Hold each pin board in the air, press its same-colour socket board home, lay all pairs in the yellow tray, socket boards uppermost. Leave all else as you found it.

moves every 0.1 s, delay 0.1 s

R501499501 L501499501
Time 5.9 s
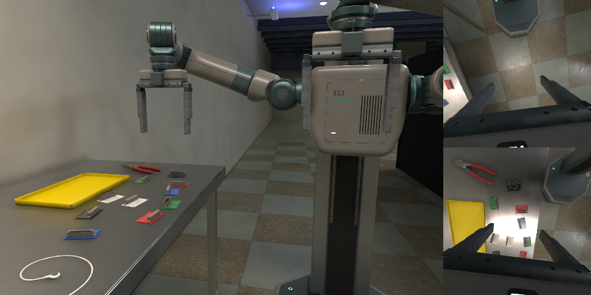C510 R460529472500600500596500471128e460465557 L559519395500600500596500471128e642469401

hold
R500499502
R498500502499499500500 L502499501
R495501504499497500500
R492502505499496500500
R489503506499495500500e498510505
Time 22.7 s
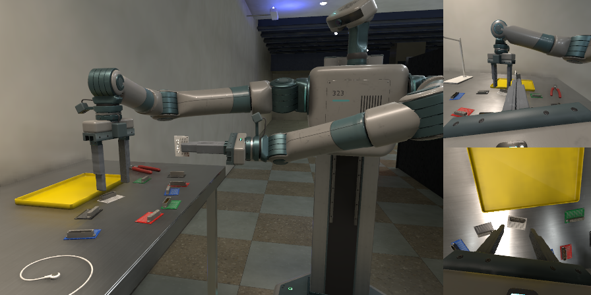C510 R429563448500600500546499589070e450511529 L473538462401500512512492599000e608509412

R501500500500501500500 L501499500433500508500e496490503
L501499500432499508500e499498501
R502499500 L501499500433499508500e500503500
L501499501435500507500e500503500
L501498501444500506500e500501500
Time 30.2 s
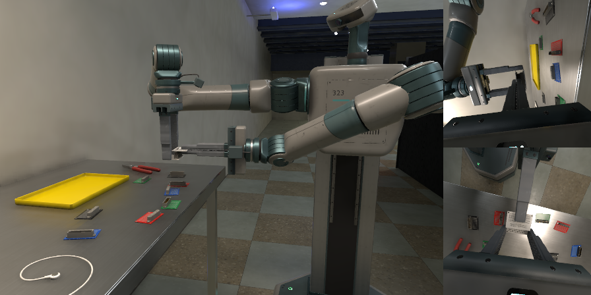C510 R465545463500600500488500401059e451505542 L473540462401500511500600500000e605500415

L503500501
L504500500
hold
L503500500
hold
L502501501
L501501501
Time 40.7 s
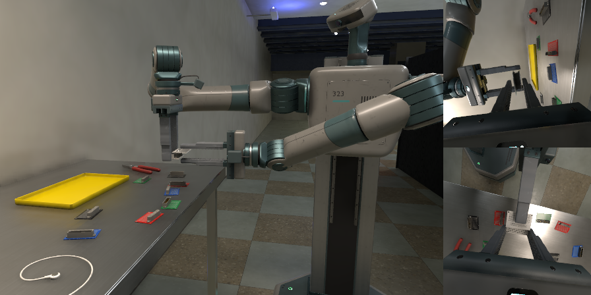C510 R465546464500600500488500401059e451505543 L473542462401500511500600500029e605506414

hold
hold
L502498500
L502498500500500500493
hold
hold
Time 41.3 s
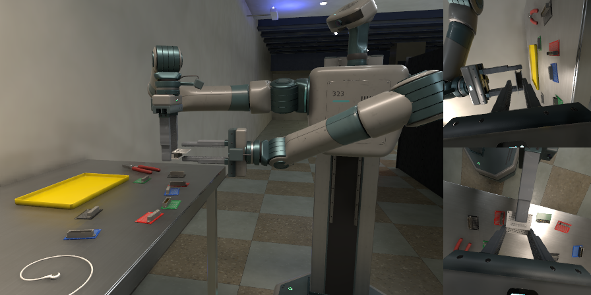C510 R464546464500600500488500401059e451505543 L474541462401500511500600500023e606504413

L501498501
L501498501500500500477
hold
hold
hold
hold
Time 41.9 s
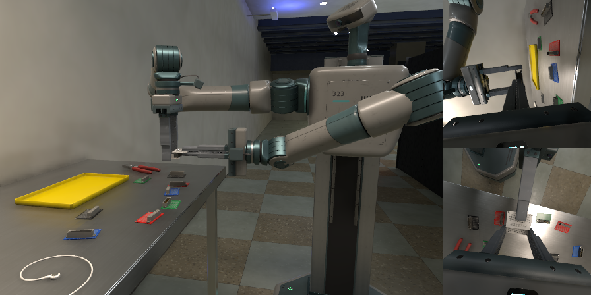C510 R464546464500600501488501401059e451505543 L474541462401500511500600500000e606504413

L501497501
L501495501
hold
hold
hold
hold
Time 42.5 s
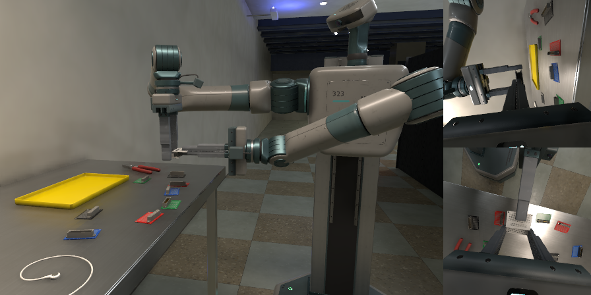C510 R465546464501600500488500401059e451505543 L474540462401501511501600500000e606503414

L501499501
R501501500500500501510 L501501501
R501501501500500501509
hold
hold
R502498500 L502499500
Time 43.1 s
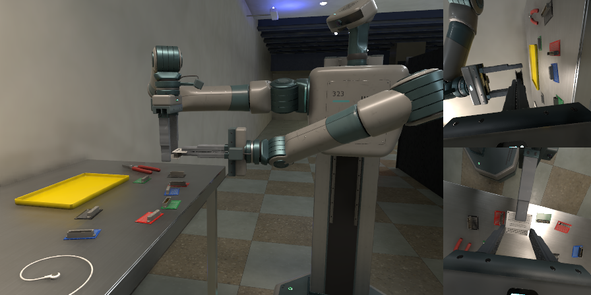C510 R464546464500600501489501401068e451505543 L473541462401500511500600500000e606504414

R507496500
R512494499
R516493499
R516493500
R512495500e500499494
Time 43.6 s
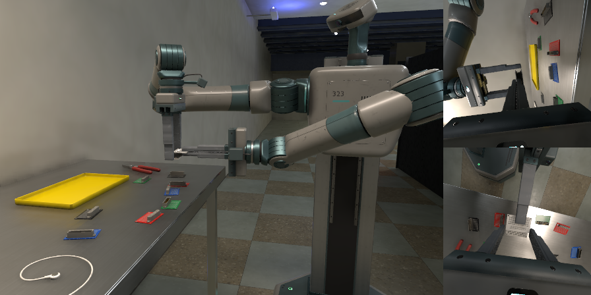C510 R467545463500600500488500401068e450505541 L474541462401500511500600500000e606504413

R507497500500500500482e499497499
hold
hold
hold
L501499501500500500519
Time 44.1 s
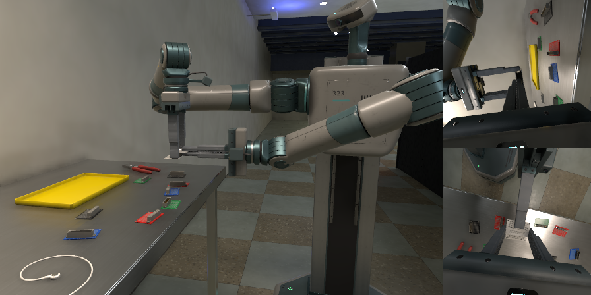C510 R470544463500600500488500401059e450505540 L474541462401500512500600500000e606504413

R502498501
hold
hold
R500498501
R496498501
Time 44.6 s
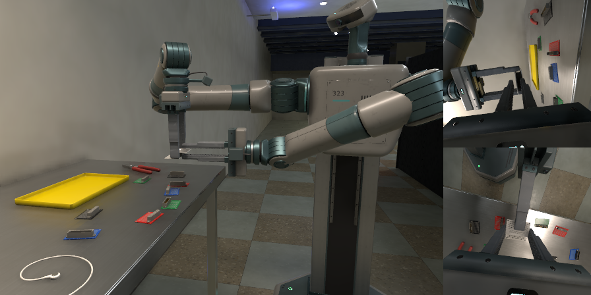C510 R470544463500600500488500401059e450505540 L474541462401500512500600500019e606504414

R489499502500499500500
R479500504500494500500
R471501507500486500500
R466503510499473500500
R465505512499460501500
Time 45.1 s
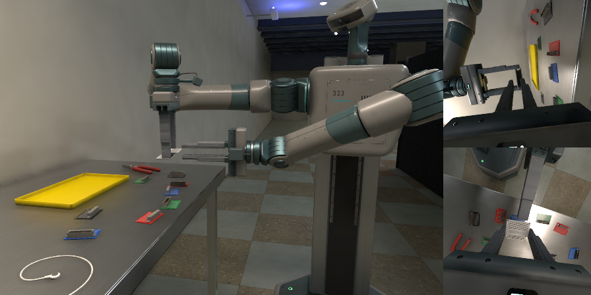C510 R462545464501600501499501400059e451504543 L474541462401500512500600500019e606504414

R467507513499451501500
R468507513500447501500
R468508513500445501500
R468508514500445501500
R469508514499444501500
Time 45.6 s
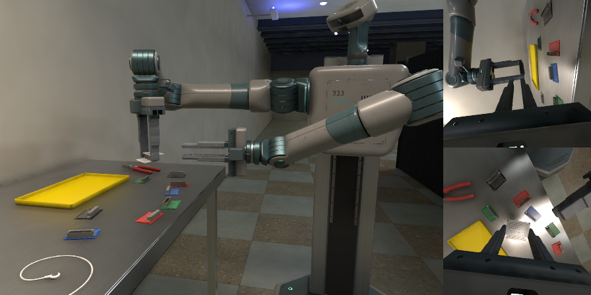C510 R447548470500600500567500426059e452502551 L474541462401500512500600500019e606504414

R469507514499444500500
R469507514499444500500
R468507514500445501500
R469507514500445501500
R469508514499445501500
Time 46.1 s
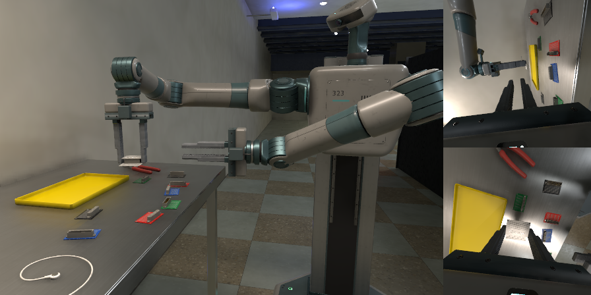C510 R433552476501600500600499501059e453501557 L474541462401500512500600500019e606504413

R469507514499445501500
R468507514499445501500
R469507513499444501500
R469508513499445501500
R472510513500450501500
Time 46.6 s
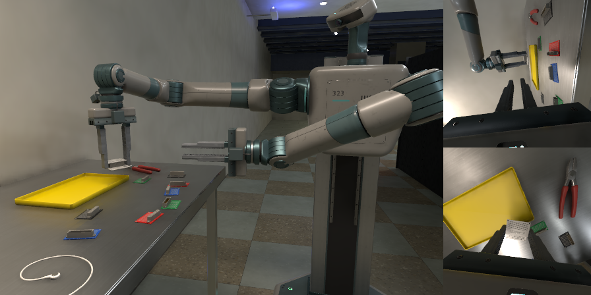C510 R419556481502600499566499575059e453500559 L474541462401500512500600500019e606504413

R478513511500460501500
R485514507500472501500
R493512504500485501500
R498508502
hold
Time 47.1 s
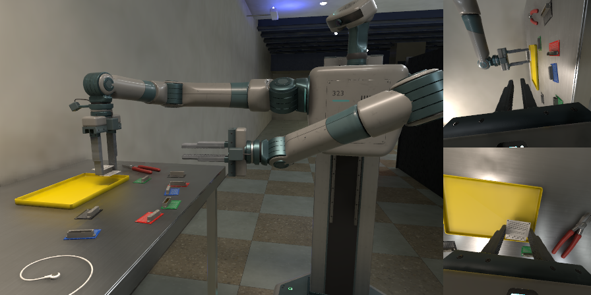C510 R410562485501600500523500597059e453501558 L473541462401500512500600500019e606504413

hold
hold
R501504501500499500500
R501509501500498500500
R501514501
R502514501
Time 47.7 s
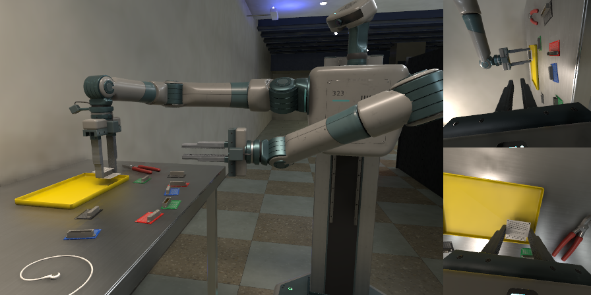C510 R410564485501600500522499598059e453501558 L474541462401500512500600500019e606504413

R502511501499499500500
R502507500
hold
R501500500500500500510
R501500501500500500508
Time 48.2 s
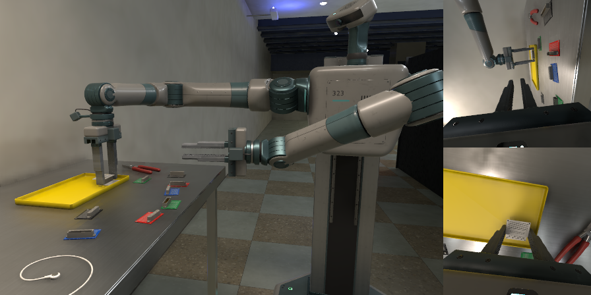C510 R410569485501600499521500598059e453501559 L474541462401500512500600500019e606504413

hold
hold
hold
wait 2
R501493500 L500497496
R501487500 L498495490
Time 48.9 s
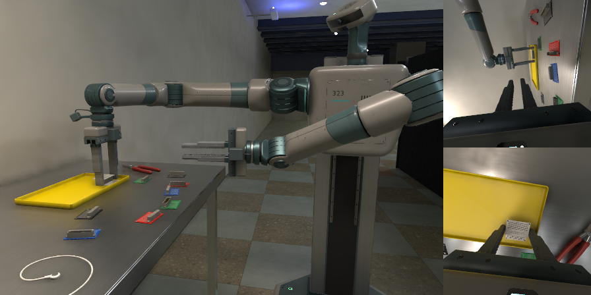C510 R410570485501600499521500598067e453501559 L474541462401500512500600500019e606504413

R502477497 L496492482
R504471492 L495490478
R507473478500498500500 L495490479
R511480463501497501500e492515463 L496492484
R515489446501496501500e491518448 L498495491
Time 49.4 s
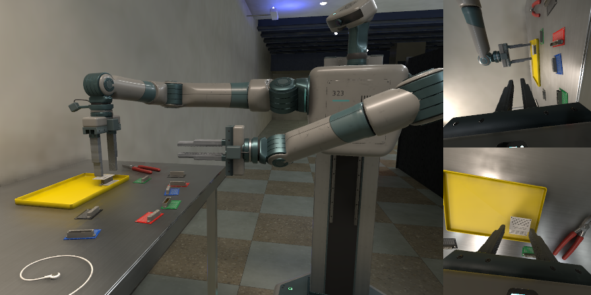C510 R411561482501600499520500598067e453502556 L471538455401500512500600500019e608504412

R517495435501496501500 L499497496
R519498429500495500500
R519499427500495501500
R520499427500495501500
R520499428500495501500
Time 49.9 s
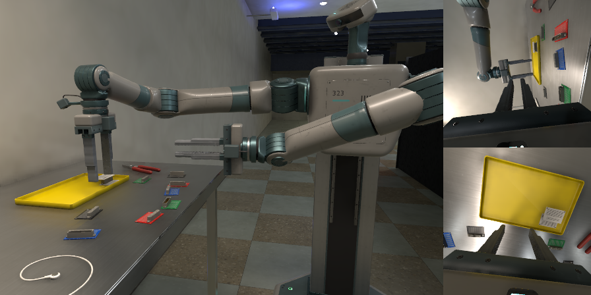C510 R418559455501600500514500599067e450509531 L470537452401501512500600500019e609503411

R519500431499495501500
R517502438499495501500
R513506452499496501500
R510509468
R505510485
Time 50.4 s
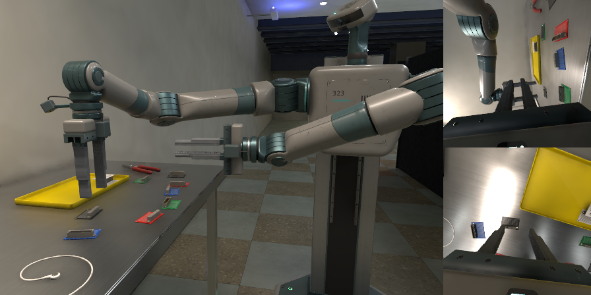C510 R425560426501600500506500600067e455513503 L470537452401500512500600500019e609503411

R503508495
R501504500
hold
hold
hold
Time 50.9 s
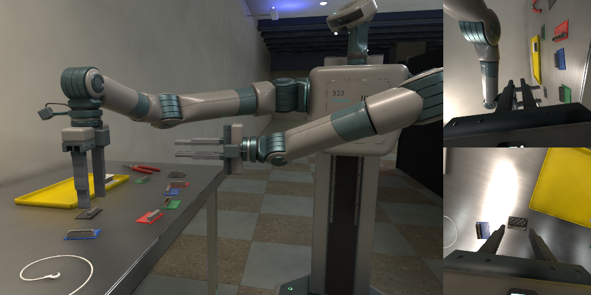C510 R426563421500600500506500600067e456514499 L470537452401500512500600500019e609503412

R501502501500500500493
R501505501500500500487
R501510501
R501512500
R501511501
R501508501
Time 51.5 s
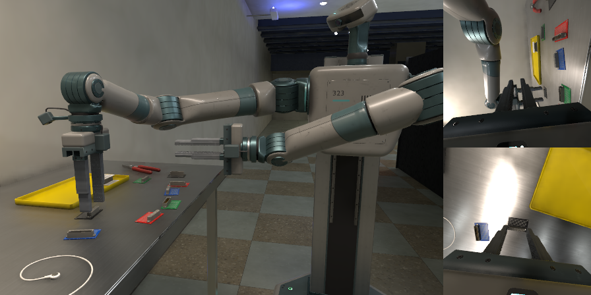C510 R426567421500600500506500600054e456515499 L470537452401500512500600500019e609503412

R502504501
hold
hold
hold
R501498501500500500480
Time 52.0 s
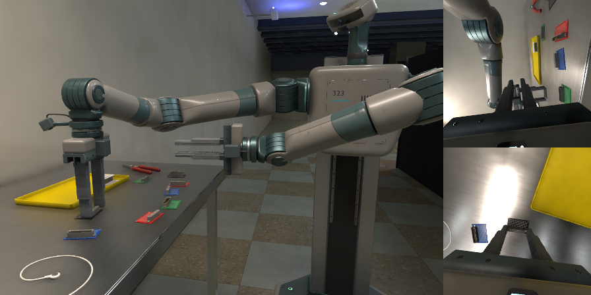C510 R426569421500600500506500600054e456517500 L470537452401500512500600500019e609503412

hold
hold
hold
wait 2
R501493500
R502488501500501501500
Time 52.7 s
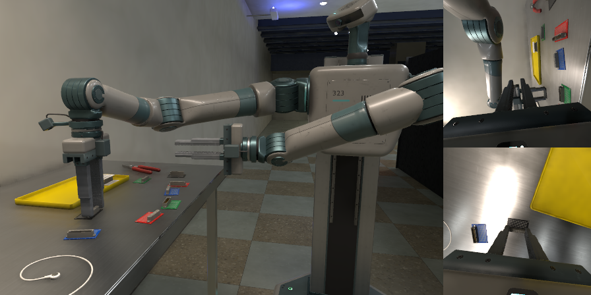C510 R426569421500600500506500600044e456517500 L470537452401500512500600500019e609503412

R503480503500506501500e499490499
R506474506500515500500
R510473511500529500500
R514476516500541500500
R517480519500550500500
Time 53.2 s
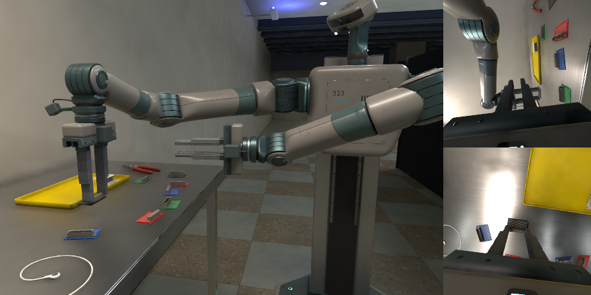C510 R428560424500600500528500596044e455513501 L470537452401500512500600500019e609503411

R518482521500555499500e495499517
R518482521500557499500e494491520
R519482522501557499500e495490520
R519482522500557499500e495488521
R519482521500558499500e496490521
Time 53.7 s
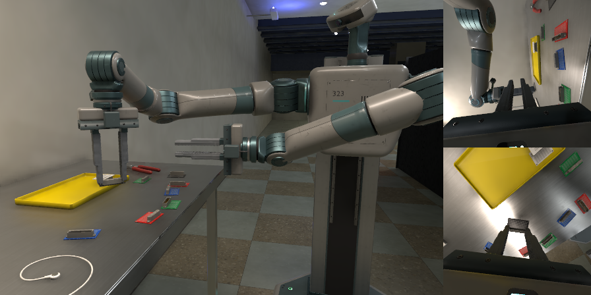C510 R435553432499600500590501544044e453511511 L470537452401500512500600500019e609503411

R518483522500558499500e496490519
R519483521500558499500
R519482521501558499500
R519482521501558499500
R519483521500557499500
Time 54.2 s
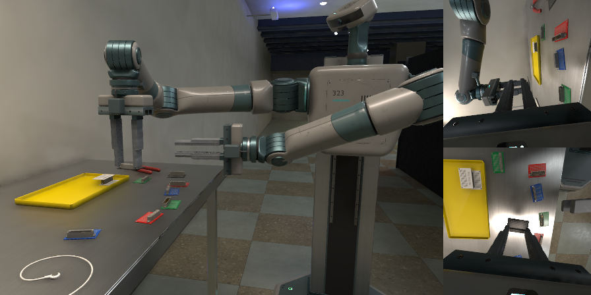C510 R443546441500600500591500459044e451507521 L470537452401500512500600500019e609503411

R519483522500557500500
R519483522500558499500
R519482521500557499500
R520483519500553499500
R523486516501546500500e499494508
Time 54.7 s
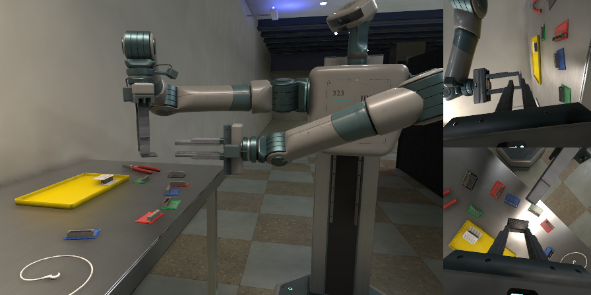C510 R450539450500600500528500404044e450505528 L470537452401500512500600500019e609503411

R528489510501533500500e499491505
R532493505500521499500e499492501
R533496500500510499500e499495495
R531498499
R523499498
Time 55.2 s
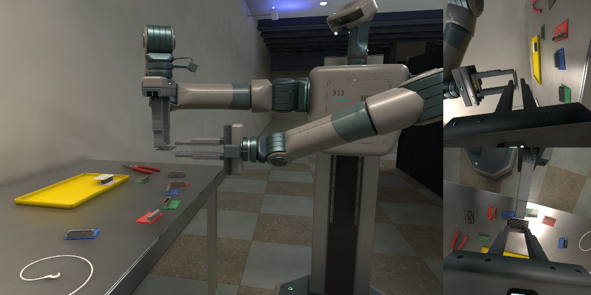C510 R463536453500600500488500401044e450502530 L470537452401500512500600500019e609503411

R515499499
hold
R504498501 L502499501500500500481
hold
hold
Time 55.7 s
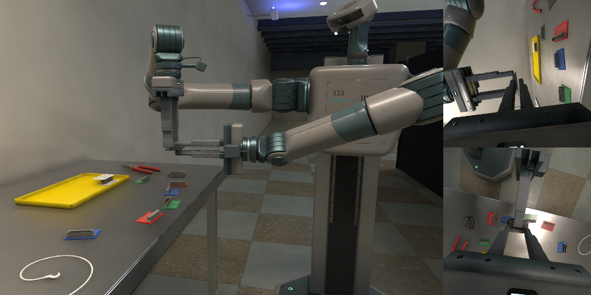C510 R467536453500600500488500401044e450502528 L470537452401501512500600500001e609503411

hold
hold
hold
R501499501500500500515
hold
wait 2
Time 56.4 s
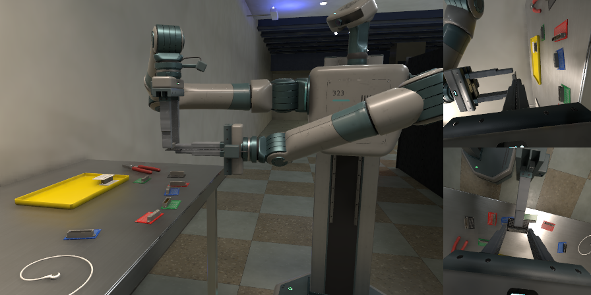C510 R467536453500600500488500401059e450502528 L471537452401501512501600500001e609503411

R499498501
R493498502
R484498504500499501500
R474499507500497501500
R468502516500490500500 L501498501504500500500
R468508529500479500500 L501498501512500499500
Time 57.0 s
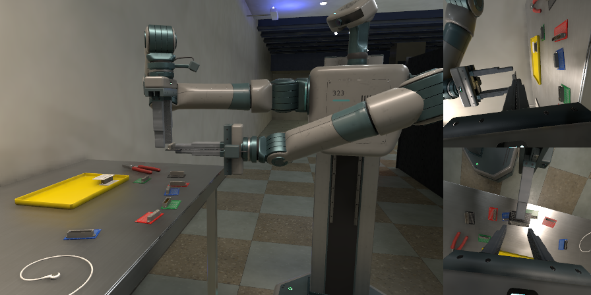C510 R461536454500600501490501400059e450502530 L471537452401501512501600500001e609503411

R474515543499466500500 L501499501526500498500
R481521555499455500500 L501499501542500496500
R491524561499449500504 L501499501555500494500
R501526562500446501500 L502498501563500493500
R511526561500445501507 L502498500567500493500
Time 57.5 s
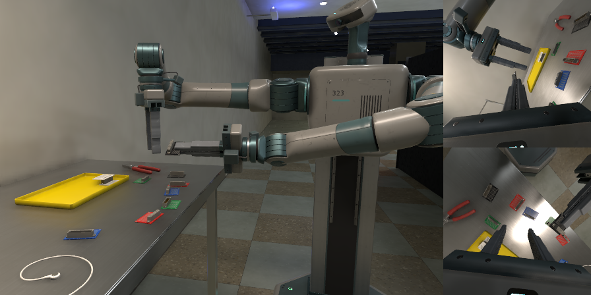C510 R451544475500600500547500411063e452501553 L470537452401501511506585552001e612515410

R519526559500444500500e523485565 L502498501568500493500
R523526557501446499504e525487561 L502498500568500493500
R523526553500450499500e526490553 L502499501567500493500
R520525544500459500500 L501499501567500493500
R515523531500470500500 L501499501567500493500
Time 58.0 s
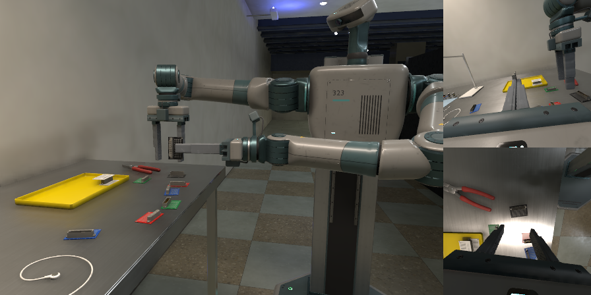C510 R459556499500600500596500472071e462494582 L471537452401501512512498599001e617536413

R509519519500482500500 L501499500568500493500
R504513509 L501499500568500493500
R502507503 L501499500566500492500
R501503501 L501498501564500493500e498533522
L502498501555500494500
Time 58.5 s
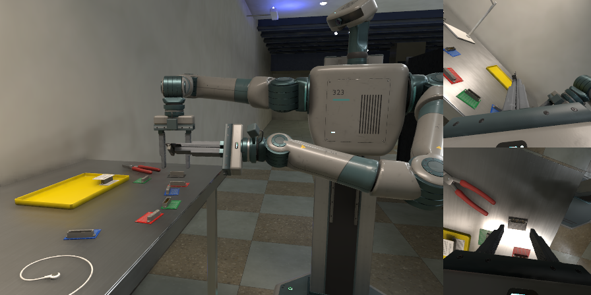C510 R462563506500600500600500494071e468492591 L470537452401500512506413549001e618551420

L502499501542500495500
L501498501526500497500
L501498501513500499500
hold
hold
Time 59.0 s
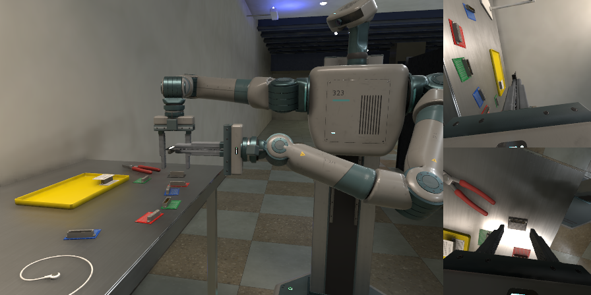C510 R462564506500600500600500493071e467492591 L470537452401500512500400500001e617560426

hold
R501502501500500500497
R501507501
R501513500500500500497
R501516500
R501516500
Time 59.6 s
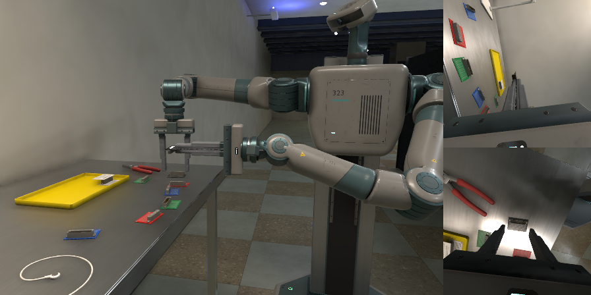C510 R461567506500600500600500493067e467492590 L470537452401500512500400500001e617560426

R501512500
R501508501
R501504501
hold
R501501501
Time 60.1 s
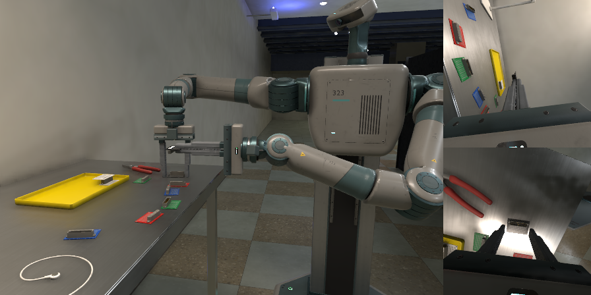C510 R461571506500600500600500493067e467492590 L470537452401500512500400500001e617560426

hold
R501501501500499500494
hold
hold
R501501501500500500500
R501501501500500500486
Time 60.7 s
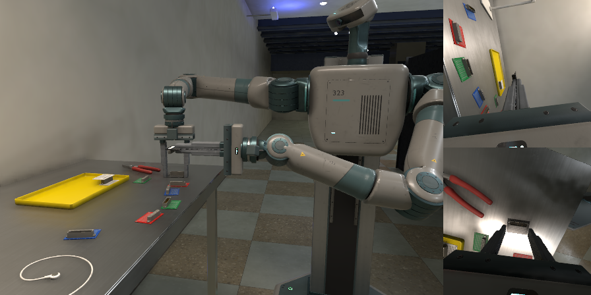C510 R461571506500600500600500494061e467492590 L470537452401500512500400500001e617560426

hold
R501501500
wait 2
R501497500
R501491500500501500500
R500482497500504500500
R498474491500511500500
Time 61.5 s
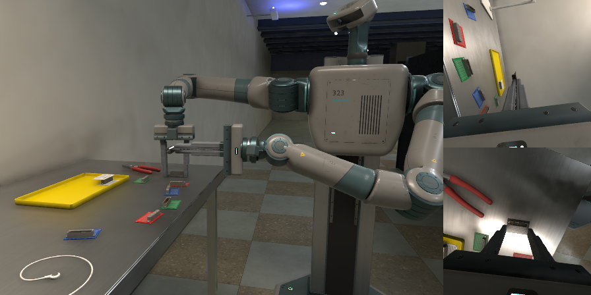C510 R461571506500600500600500494059e467492590 L470537452401500512500400500001e617560426

R493472479500524500500
R487474467500537500500
R483477457500547500500
R481479451500553500500
R481479448500556500500
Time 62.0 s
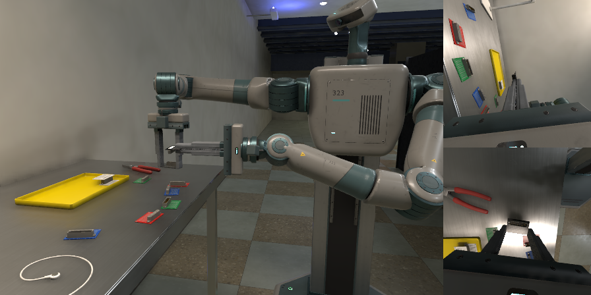C510 R457560496500600500590500456059e461494580 L470537452401500512500400500001e617560426

R483479446500557501500
R487478442500556501500
R493477438500553501500
R501477439500546501500e487514430
R509479445500538501500e493508438 Le498502503
